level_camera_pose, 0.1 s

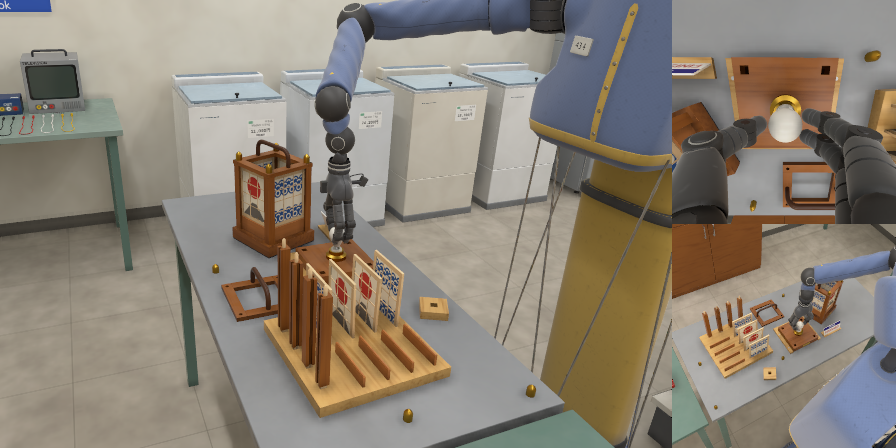R 28 702 1466, 0 100 0, 34 0 -94, 45, tips 0 -34 177, 15 33 178, -15 33 178. Base. Camera 1620, 2 42 91, 100 -4 0
R507675617500600500534500406045t500500500i500500500m500500500 B500500500

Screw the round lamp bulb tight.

R507675616500600500570499429045m500499500
